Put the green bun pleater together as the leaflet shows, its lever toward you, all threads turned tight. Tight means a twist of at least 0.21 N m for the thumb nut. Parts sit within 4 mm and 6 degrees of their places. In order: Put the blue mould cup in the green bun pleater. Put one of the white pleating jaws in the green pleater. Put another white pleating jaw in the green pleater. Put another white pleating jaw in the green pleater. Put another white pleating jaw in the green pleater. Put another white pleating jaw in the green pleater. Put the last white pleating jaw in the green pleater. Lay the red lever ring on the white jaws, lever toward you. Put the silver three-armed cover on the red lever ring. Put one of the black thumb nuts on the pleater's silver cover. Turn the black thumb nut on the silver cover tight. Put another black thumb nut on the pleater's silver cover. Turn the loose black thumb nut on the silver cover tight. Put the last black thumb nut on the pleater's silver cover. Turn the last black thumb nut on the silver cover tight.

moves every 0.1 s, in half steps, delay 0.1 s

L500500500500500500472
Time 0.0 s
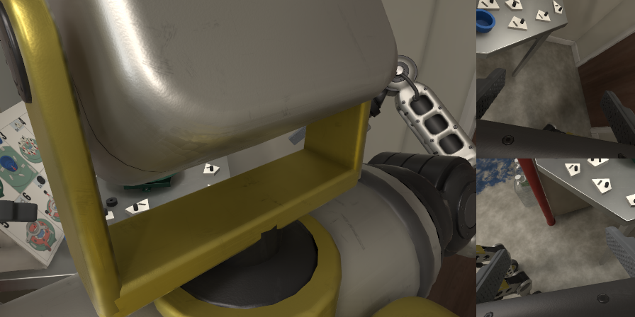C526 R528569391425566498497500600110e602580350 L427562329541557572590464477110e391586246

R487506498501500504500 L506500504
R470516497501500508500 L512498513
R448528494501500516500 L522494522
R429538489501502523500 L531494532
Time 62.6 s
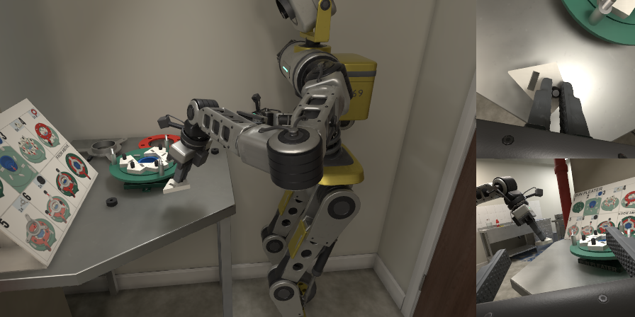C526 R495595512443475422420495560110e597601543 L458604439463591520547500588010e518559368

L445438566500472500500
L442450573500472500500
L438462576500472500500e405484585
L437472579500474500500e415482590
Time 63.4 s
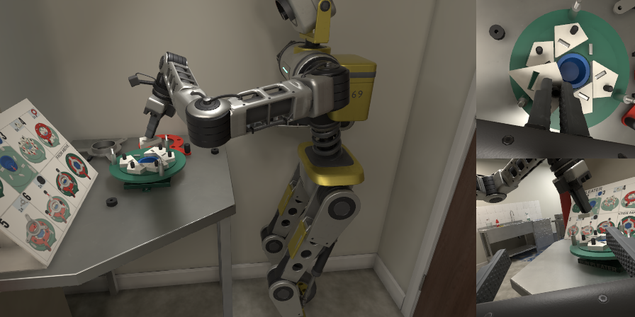C526 R495595512443475422420495560110e597602544 L432590470458591504509500600010e485555400

L437522579499472503500
L442538573499474503500
L451556562501474502500
L465566543503478501500
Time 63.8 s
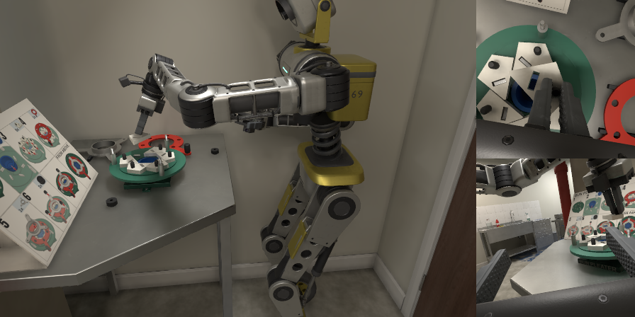C526 R495595512443475422420495560110e598602544 L420596487459591494487501599010e478555425

L481560521501484502500
L494544506500492500500
hold
hold
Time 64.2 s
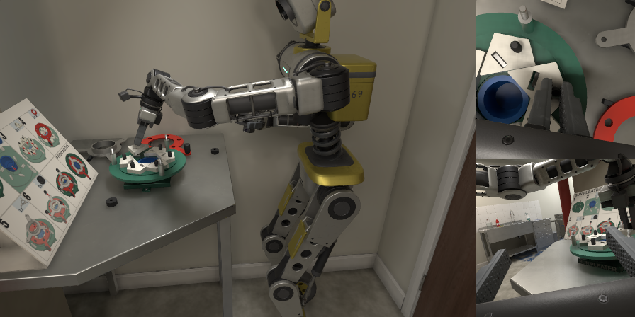C526 R495595512443475422420495560110e598602544 L416607491459591490477500597010e478559436

L501502497500500500500
hold
hold
hold
L499502503
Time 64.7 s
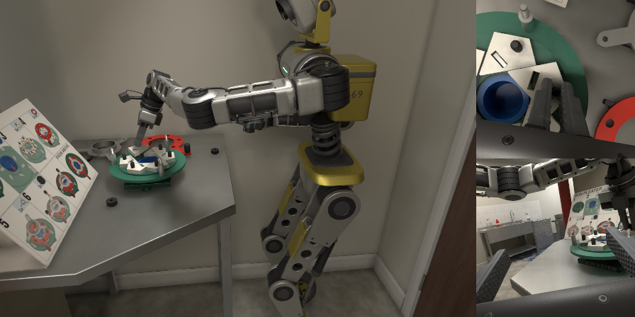C526 R495595512443475422420495560110e597602544 L416607491459591490477500597010e478560436

L497506503500502500500
L499510503
L500510500
L500510500
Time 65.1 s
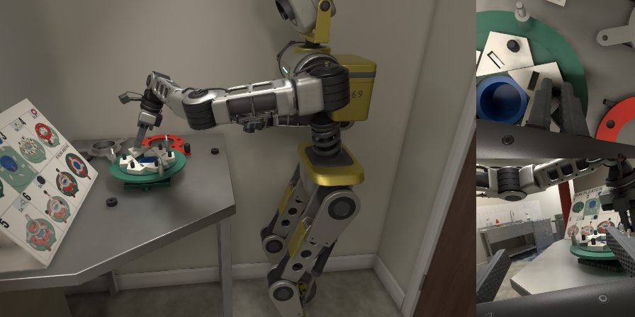C526 R495595512443475422420495560110e597602544 L416608491459591490478500597010e478560436

L498512501
L500512500
L500508500
L499504498
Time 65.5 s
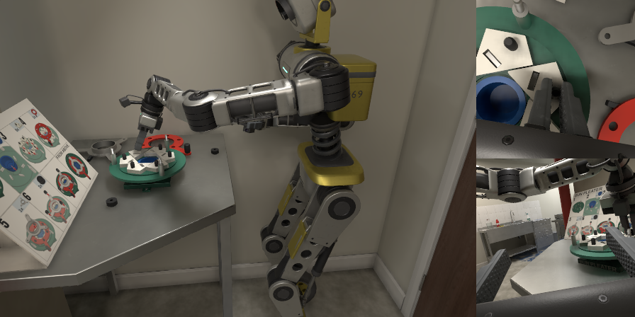C526 R495595512443475422420495560110e597602544 L416611491459591490478500597010e478562437

hold
hold
L500502500500500500511
hold
hold
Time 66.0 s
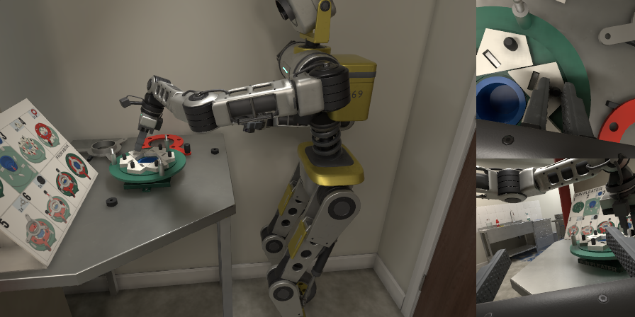C526 R495595512443475422420495560110e597602544 L416611491459591490478500598021e478562436

hold
L504488499
L510466497
L515454476
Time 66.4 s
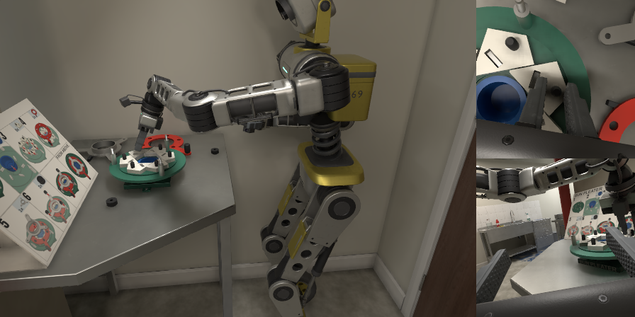C526 R495595512443475422420495560110e597602544 L416609491459591490478500597021e478562436

L522456443
L526466416
L526476405
L527486401
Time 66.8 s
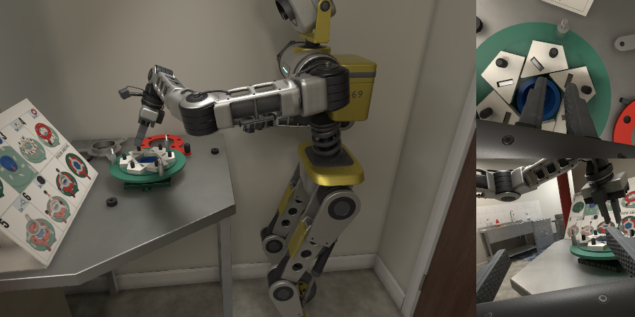C526 R495595512443475422420495560110e597602544 L421601478459591491478500598021e478558423

L528490399
L528492399
L528492399
L527494399
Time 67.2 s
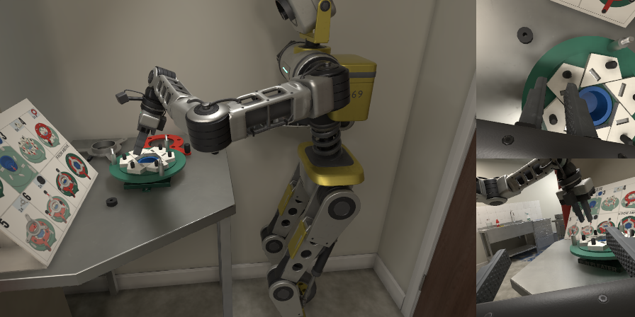C526 R495595512443475422420495560110e597602544 L427598455459591491478500598021e485558401

L527494399
L527494401
L528496403
L523496415
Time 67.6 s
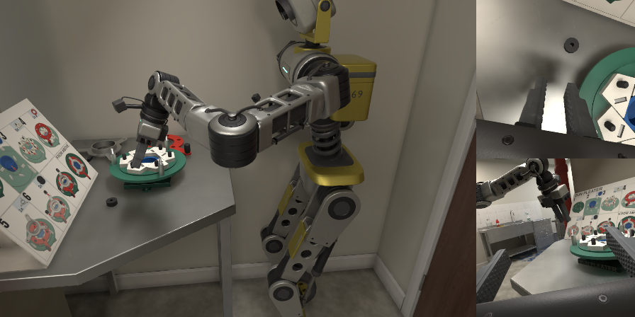C526 R495595512443475422420495560110e597602544 L433597433459591491478500598021e497558383

L517498436
L511498461
L505500484
hold
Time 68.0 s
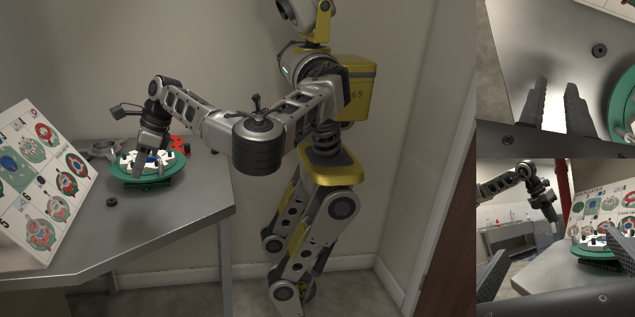C526 R495595512443475422420495560110e597602544 L437596421459591491478500598021e507557374

L500500500
hold
B500500498
B500500491
B500500481
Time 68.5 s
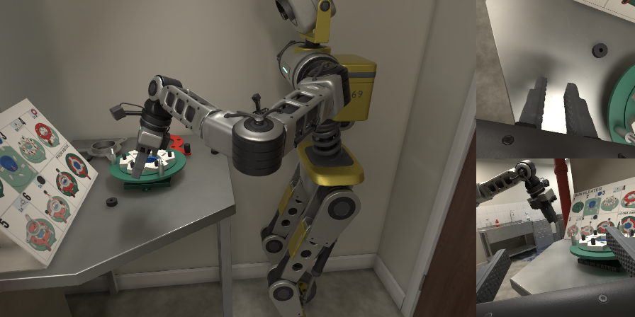C526 R495595513442475422420495560110e598602544 L436596421459591491478500598021e508557374

B500500471
L499500503 B500500462
B500500454
R501500502 B500500446
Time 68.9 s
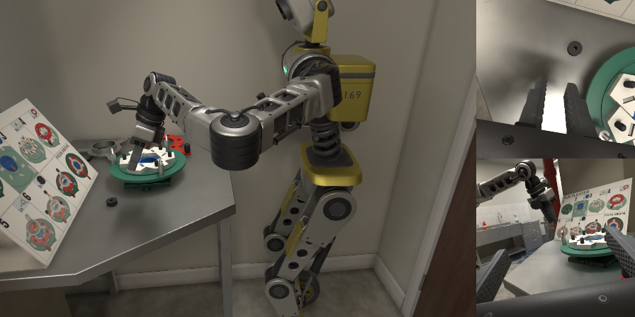C526 R498595519435475428427495568110e602602540 L430596434458591495488500599021e498557379

L498500501 B500500439
B500500432
B500500428
L501500502 B500500424
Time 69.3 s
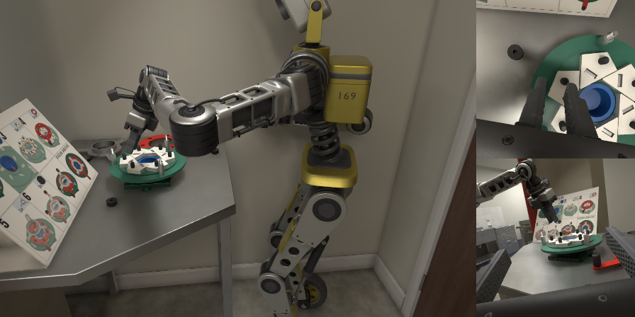C526 R505595531422475442441495581110e611602532 L422596461458591503507500600021e479557392

B500500422
B500500421
B500500421
B500500422
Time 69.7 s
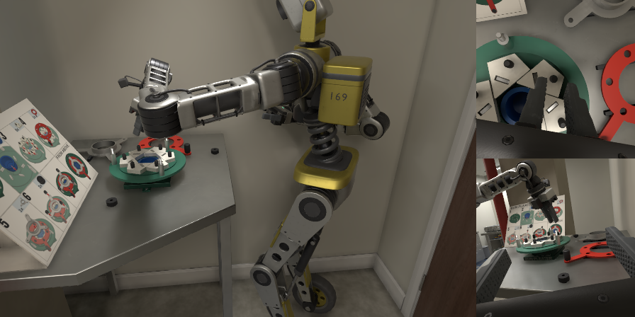C526 R516595544411475462462495593110e619602519 L419596495460591513531500595021e458557415

B500500425
B500500429
B500500434
B500500439
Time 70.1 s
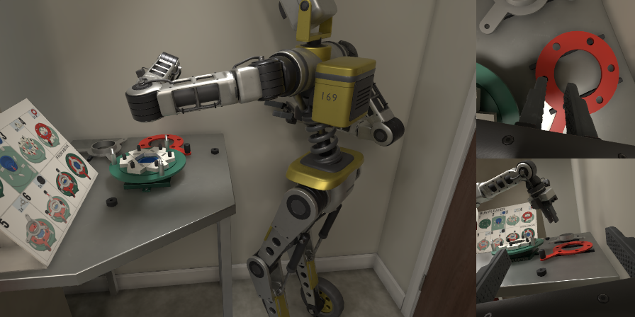C526 R530595552404475483484495599110e625602505 L424596527464591521552500586021e444557441

L499500498 B500500446
B500500455
B500500464
B500500473
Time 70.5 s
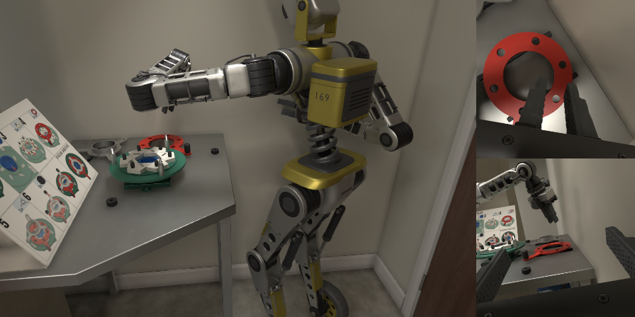C526 R540595557403475499500495600110e627602494 L432596548468591527564500577021e437557461

L499500498 B500500482
R497500499 L499500496 B500500492
hold
hold
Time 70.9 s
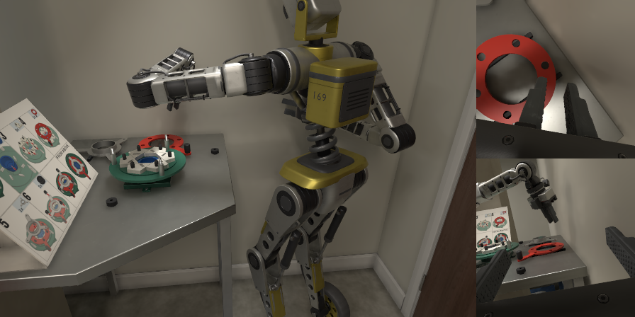C526 R543595557403475503504495600110e627602490 L434596554469591528568500573021e436557469

hold
hold
L499522498500498500531
L496548495497496499500
L494572494497492497500
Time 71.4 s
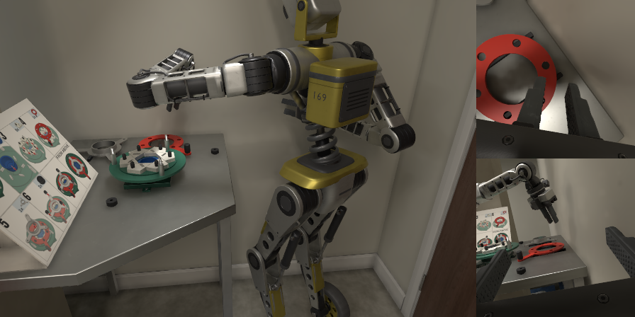C526 R543595557403475503504495600110e627602491 L434598553469591528567500574039e436557468

L494582496497492499500
L498574494497494499500
L499554496499494498500
L499528498
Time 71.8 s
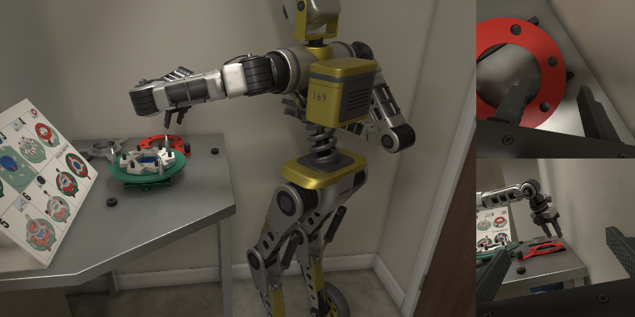C526 R543595557403475503504495600110e627602490 L433614552469592524563501577052e437563468

L502508499
hold
L500500500
L499502503
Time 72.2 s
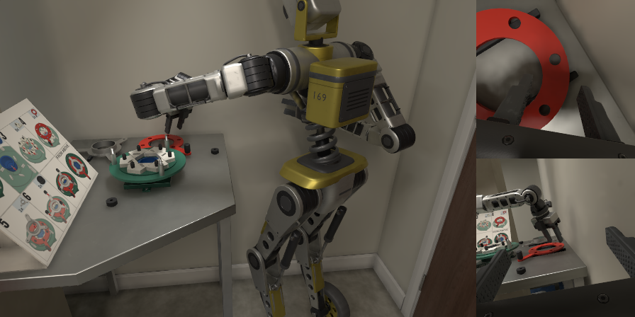C526 R543595557403475503504495600110e627602490 L433618552469592524562501578052e437565468

L499512504500502500500
L499524504499502498500
L499526503
L499524503
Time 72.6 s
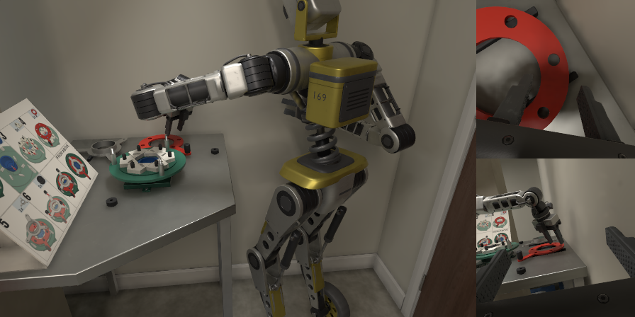C526 R543595557403475503504495600110e627602490 L433621553470592524563500578052e438566468

L501520502
L500518500
L500510500
hold
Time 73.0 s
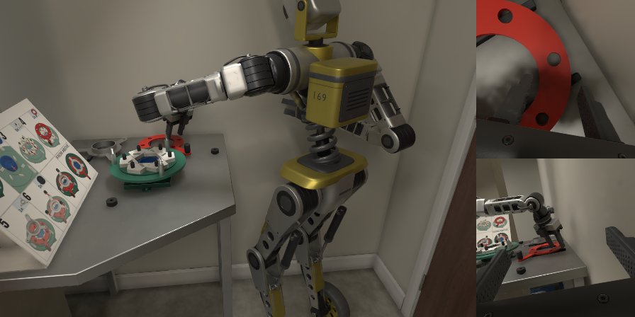C526 R543595557403475503504495600110e627602490 L433625553470592524563500578052e438568469

L500500500
hold
L500500500500500500460
L500500500500500500460
L500500500500500500462
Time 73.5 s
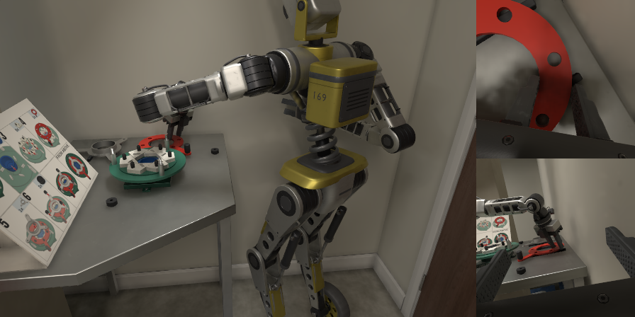C526 R543595557403475503504495600110e627602490 L433626553470592524563500578035e438568469

hold
L500496500
L500478500
L500454500
L500428500500498500500
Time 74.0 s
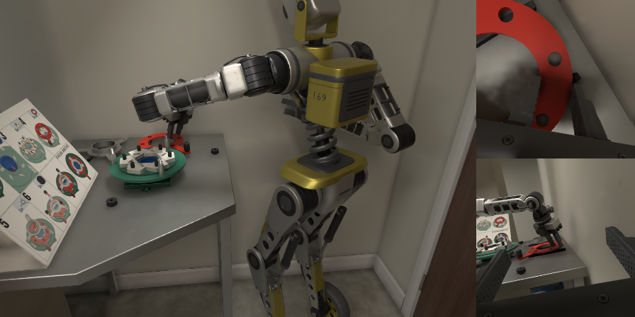C526 R543595557403475503504495600110e627602490 L433623553470592524563500578034e438567469

L498410494500492500500e492462501
L496408474500482500500
L493416452500472500500
L490434428498466501500
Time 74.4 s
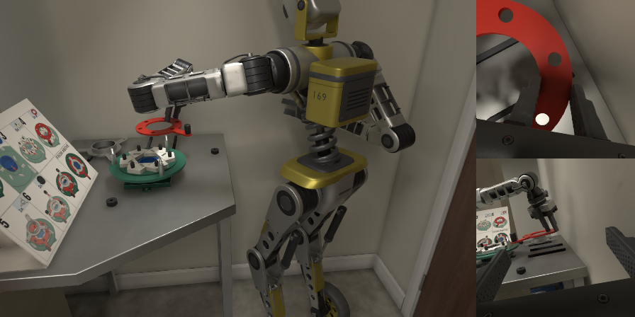C526 R543595557403475503504495600110e627602491 L432604549468592522555499584034e436560467

L487452412498466501500
L486468404498468501500
L487480399498466501500
L488490397498466501500
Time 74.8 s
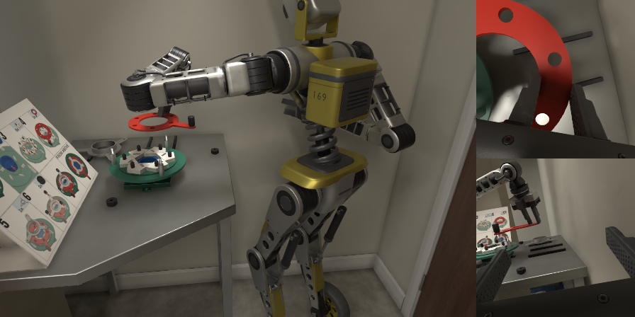C526 R543595557403475503504495600110e627602491 L430594530463592513532500595034e436555455

L487496395498466501500
L486502395498468501500
L487510399497468499500
L490524409499468498500
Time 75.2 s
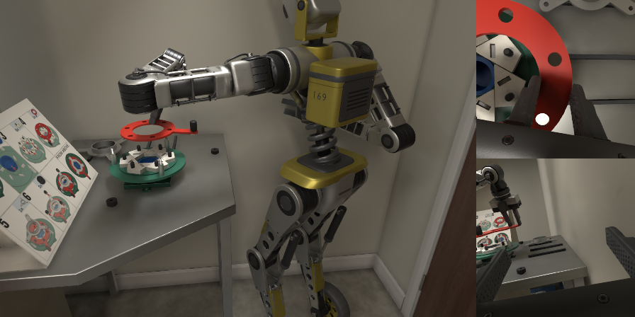C526 R543595557403475503504495600110e627602491 L427594507460592503507500600034e442550436

L490538423500470500500
L494544456498480501500
L500544485
L500526500
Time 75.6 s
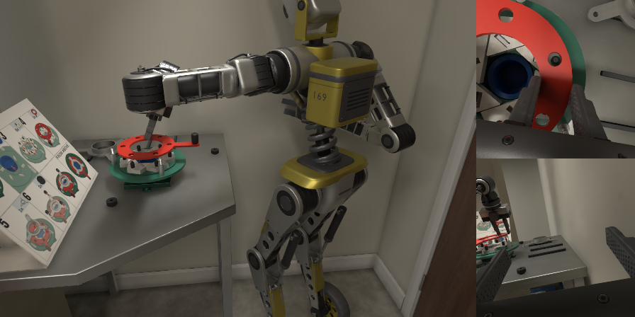C526 R543595557403475503504495600110e627602491 L425603494461592495489500599034e448546424

L500508500
hold
hold
L497504505499498498500
L496510508499498496500
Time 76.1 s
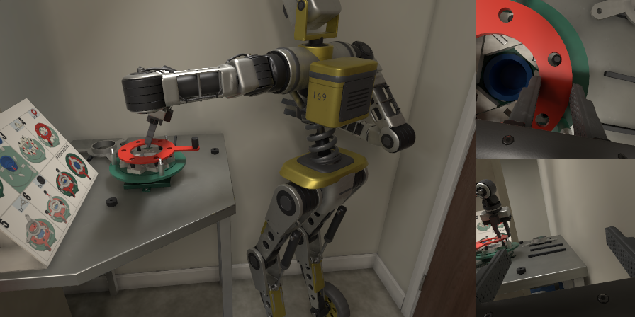C526 R543595557403475503504495600110e627602491 L425605494461592495489500599034e448547424

L497514505
L500514500
L502516499
L500516500
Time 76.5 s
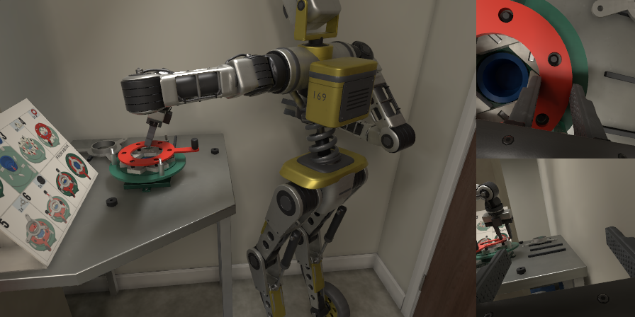C526 R543595557403475503504495600110e627602490 L424608494462592495488501599034e447548426

L500516500
L500512500
L500506500
hold
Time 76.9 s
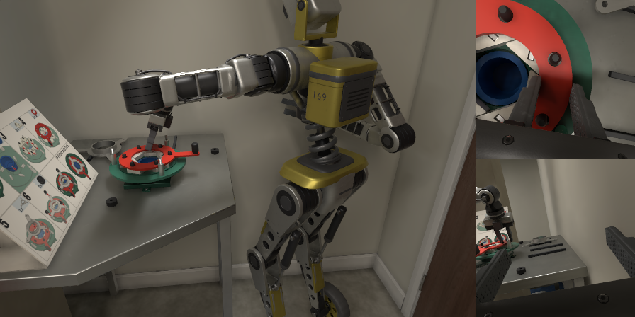C526 R543595557403475503504495600110e627602490 L424611494462592494488502599034e447548427

hold
L500502500504500499512
hold
hold
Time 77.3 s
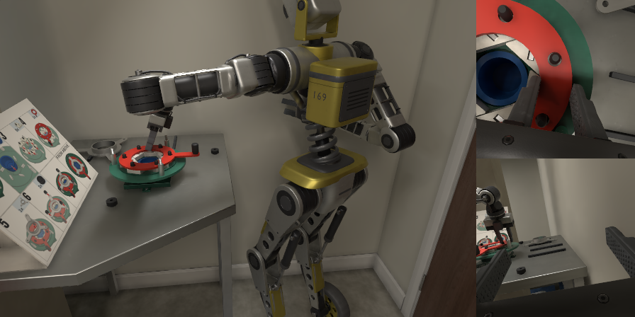C526 R543595557403475503504495600110e627602490 L424611495462592494488502599046e446548427

hold
L500498500
L500484500
L501470502
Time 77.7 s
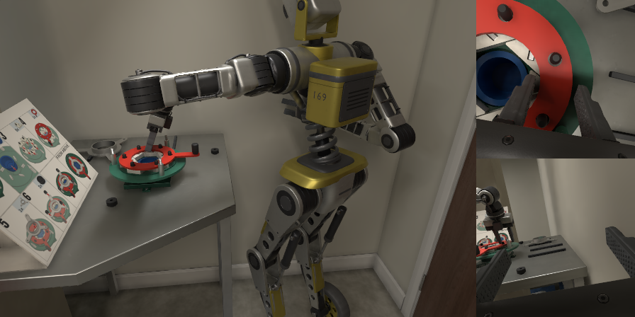C526 R543595557403475503504495600110e627602490 L424611494463593495488501599046e447548426

L503466501
L500470500
L499482498
hold
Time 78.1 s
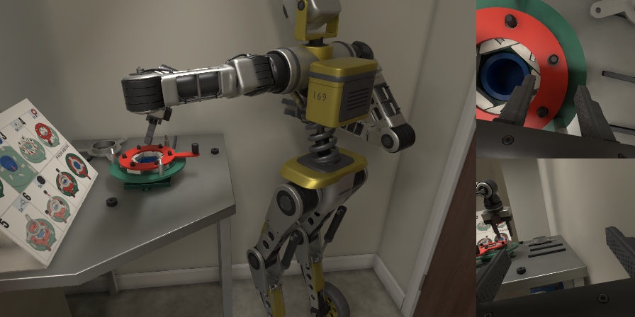C526 R543595557403475503504495600110e627602491 L424604494463593495488500599046e447547425

hold
hold
L488482508500506500540
L474468517500510500540
L448472529500514500540
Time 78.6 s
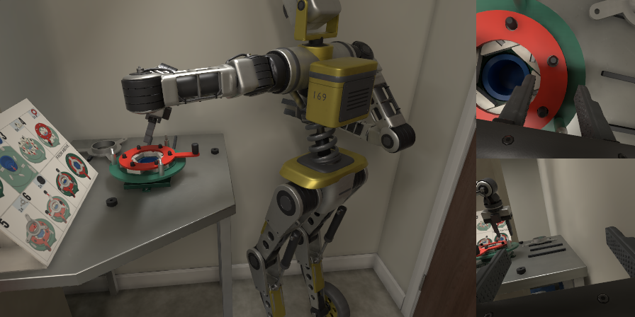C526 R543595557403475503504495600110e627602490 L423602495463593496490501599046e447547425

L425488543501518502530
L413502549501518502500
L409512550501520502500
L409520550501520502500e477516552
